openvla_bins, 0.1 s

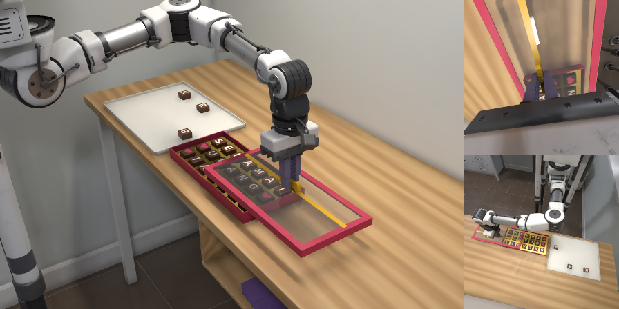R 119 54 1152, 5 87 49, -85 30 -43, 11. Base. Camera 706, -4 -87 -50

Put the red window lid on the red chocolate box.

119 121 141 128 128 128 19 128 128 128
